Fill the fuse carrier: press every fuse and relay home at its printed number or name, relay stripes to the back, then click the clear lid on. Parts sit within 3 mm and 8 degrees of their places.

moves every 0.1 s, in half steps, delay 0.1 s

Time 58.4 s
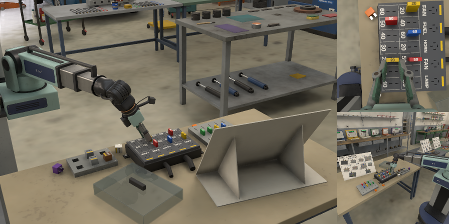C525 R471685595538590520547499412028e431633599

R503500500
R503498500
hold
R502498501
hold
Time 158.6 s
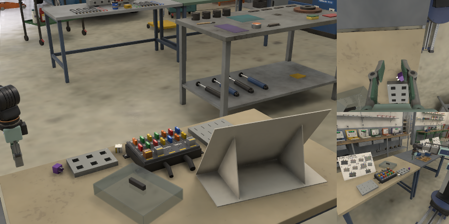C525 R363675536500600500453500588040e343620551

B483500500
B492501500
hold
hold
hold
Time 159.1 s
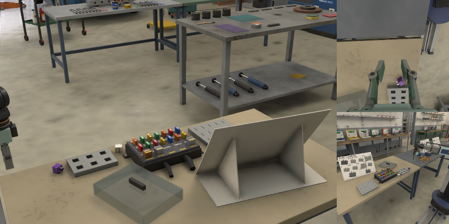C525 R359675534500600500453500588040e339620549

hold
hold
R514500512498484496500
R526498525495464493500
R539504538492440491500
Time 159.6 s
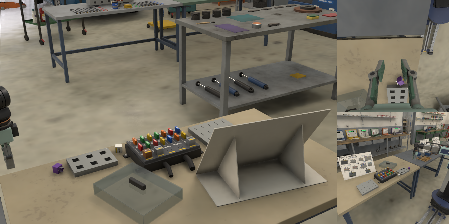C525 R361675535502600500446501584040e340620551

R543510542489424488500
R545514543485414487500
R545514540482410487500
R543514539481408489500
R540514536479408490503
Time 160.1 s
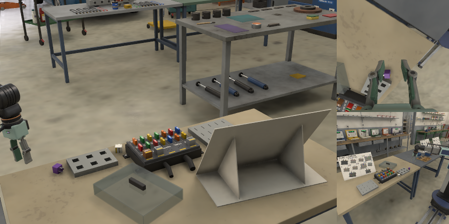C525 R370677544512599493409514539040e342622561

R538514535476408491500
R537514534474410491500
R537514534472410492500
R538512535470410495500
R540512536467412496500
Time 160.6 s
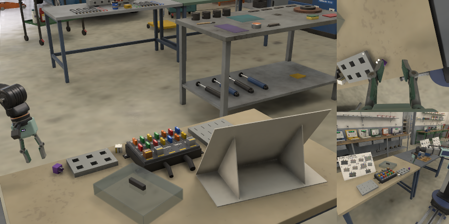C525 R378680551524596487406520472043e342626570

R540514539464412496500
R542520540463414497500
R543524542462418499500
R538532535466430500500
R528538529473446501500
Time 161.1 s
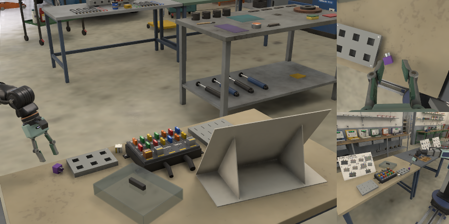C525 R386684559535592481437508423043e343631579

R516530516484468500500
hold
hold
hold
R500500500500500500500
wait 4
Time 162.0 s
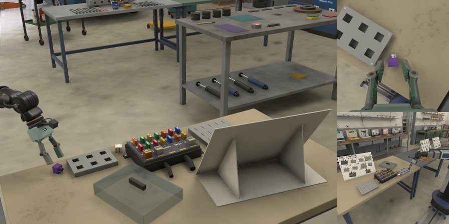C525 R389688561539590479452500412043e344636583

R503500500
hold
hold
R500500500
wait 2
R497518500492498485500
R496532502483496467500
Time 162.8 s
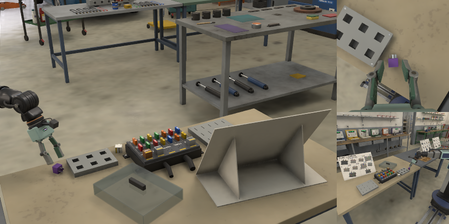C525 R389689561540589478452500412043e343637583

R492544504475496455500
R492540504475496452500
R493532502482496466500
R496524502
hold
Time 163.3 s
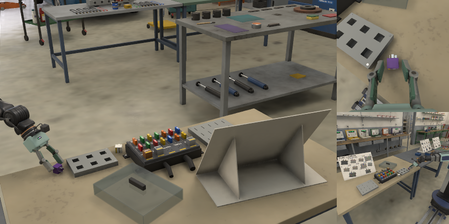C525 R388696562562572469455500411043e331650589

R499508502500500497460
R500502500500500500460
R500502500500500500460
R500500500500500500460
hold
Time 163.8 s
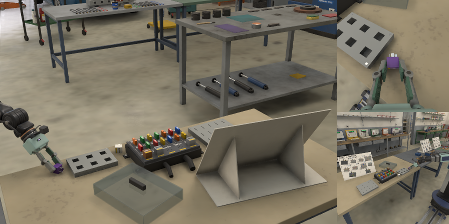C525 R388697562563571468455500411027e329652589

hold
R502496501
R512474502507504498500
R529450503515510494500
R563438509529518490500
R598442514540526487500
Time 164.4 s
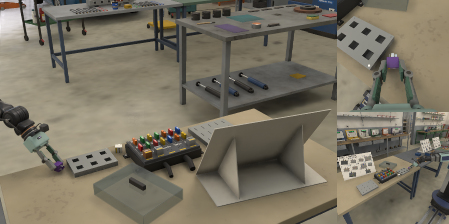C525 R390693562563571470452505412027e333647589

R625452519550532484500
R638460522558538484500
R641466522564542483500
R641468522571546484500
R641468522574548487500
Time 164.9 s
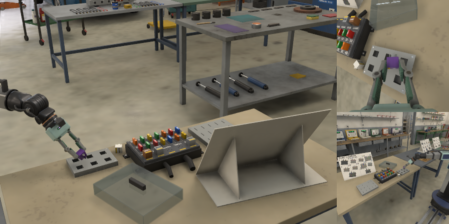C525 R413684566564574480436537432027e353640586

R638470522577550489500
R637470521577550492500
R634470521580552495500
R634470521579552499500
R634468521580552502500
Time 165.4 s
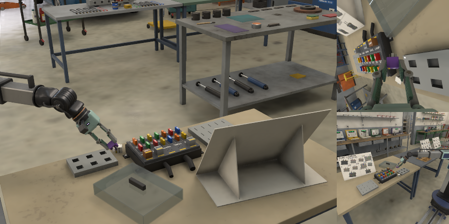C525 R445677571566575500425566495027e387633578

R635468523579552506500
R637468524579552509500
R638470522576550512500
R641470522575548514500
R641478522570546517500
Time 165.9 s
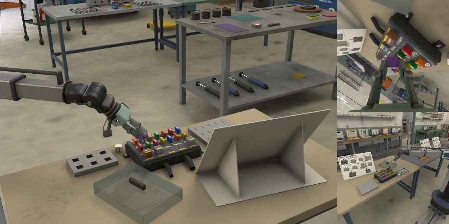C525 R474671576564574518431546556027e416628572

R639490521564542517500
R626522518557536516500
R606550517548530514500
R572566511535522511500
R539564507522516508500
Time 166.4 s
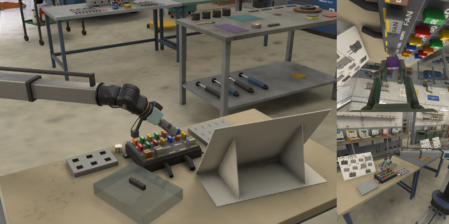C525 R498672579562572531446511584027e439631569

R513544503512510505500
hold
hold
hold
hold
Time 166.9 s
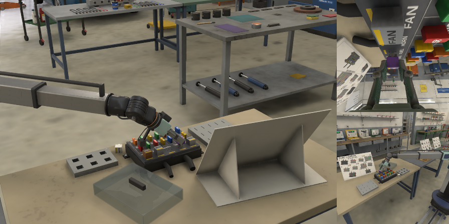C525 R503680581562571533453500588027e444639568

R501510498
R501520498
R501526498
R500526500
R500526500
R500532500
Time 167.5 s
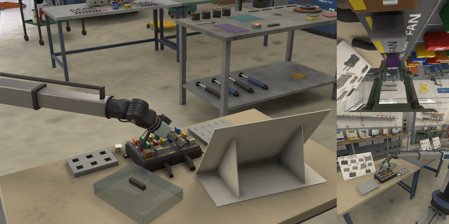C525 R503683580562571533453500588027e444642568

R500530500
R502526501
R502510501
R502500501
R500498500
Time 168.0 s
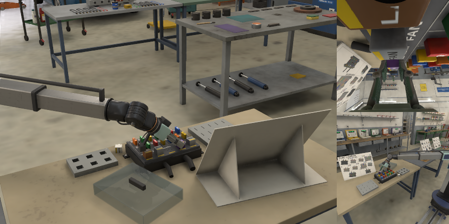C525 R503685580563570534453500588027e444644568

hold
hold
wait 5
R500498500500500500512
hold
hold
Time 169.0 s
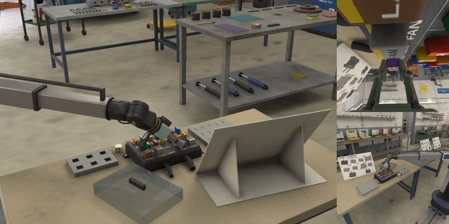C525 R503685580562571533453500588027e444643568

hold
R497486500499498502500
R494462500493494502500
R478440508483486504500
R453428515472476508500
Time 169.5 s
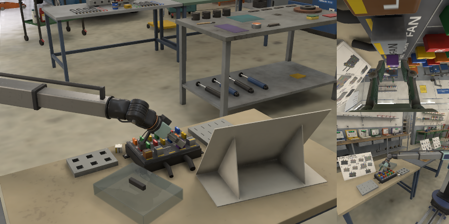C525 R503682580561571533452501588039e444641568

R421440525463466513500
R398462531456458518500
R382490534451450521497
R378510536450444526500
R377522537450440528500
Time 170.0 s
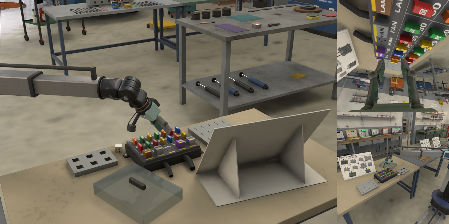C525 R485672586545586525428518568036e434624579

R377528537453436531500
R377530537457436532500
R376532539463436534500
R380538537469440534500
R385548534476444532500
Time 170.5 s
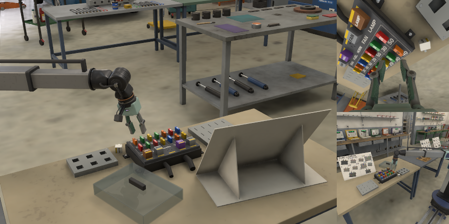C525 R461677593520597511405516528036e426623592

R406556528481456526500
R438560518486468520500
R467550511493482512500
R488530505496490507500
R494514500
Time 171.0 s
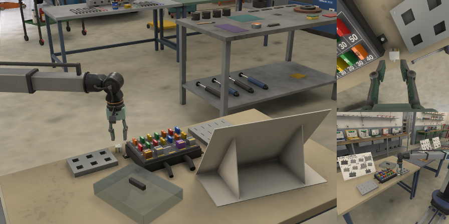C525 R444688598501600500400501496036e418632602

hold
hold
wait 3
R502500501
R502502501
hold
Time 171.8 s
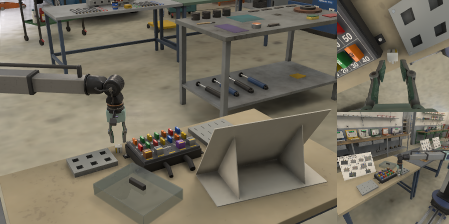C525 R443690598500600500400500495036e419632602

hold
hold
R500520500500502500500
R500538500500504500500
R500548500
R500540500
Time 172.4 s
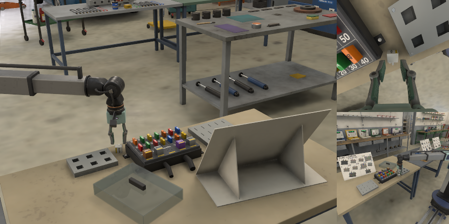C525 R443693598500600500400500496036e419637602

R500526500
hold
hold
hold
R500500500500500500464
hold
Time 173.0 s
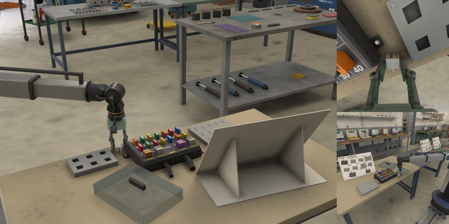C525 R443698598500600500400500497036e419640602

hold
hold
hold
hold
R497490503500504500500
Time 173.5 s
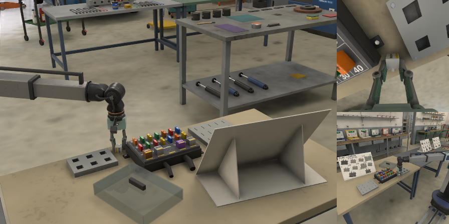C525 R443698598500600500400500497027e419640602

R495474509500512500500
R490468521500522500500
R484476534500532500500
R482496537500534500500
R487518531500530500500
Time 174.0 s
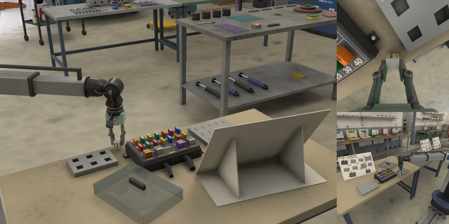C525 R441693603500600500401500513027e417636606

R492526519500520500500
R498526509
hold
R500506500
hold
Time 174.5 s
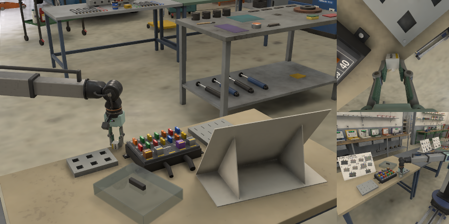C525 R440697605500600500402500521027e416639608

hold
R500500500500500500515
hold
hold
hold
R498500499504500498500
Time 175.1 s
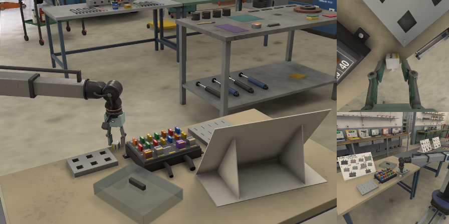C525 R440698605500600500402500521042e416640608

R498496493522500495500
R498492487545500491500
R496490483563498488500
R496492481570498486500
R497496482571498484500
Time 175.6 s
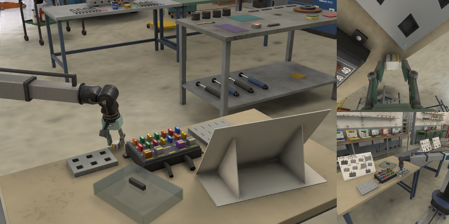C525 R440697604504597524402499521042e413640597

R497498482571500484500
R496502483571500484500
R496504483568500484500
R498504487549500489500
hold
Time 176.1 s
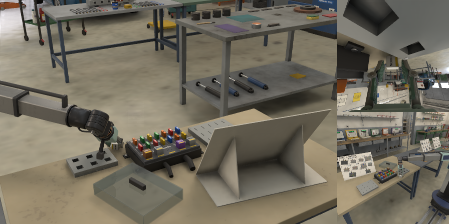C525 R439697600514570570402500520042e407654568

R500500497510500498500
hold
hold
hold
R500504500500502500500
R500506500500504500460
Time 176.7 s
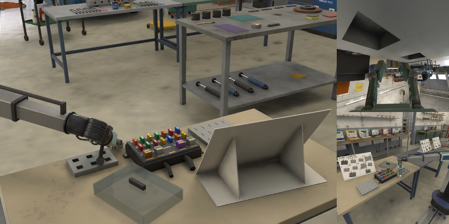C525 R439697599515567573402500520042e407656566

R500504500500504500460
R500502500500502500460
R500500500500500500472
R500496500498498499500
R504472498495492488500
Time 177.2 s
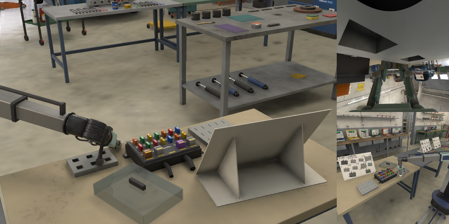C525 R439697599516567573402500522027e406656566

R508444496489484475500
R518420491482472456500
R529414488475462442500
R544420482470456433500
R553432477469452432500
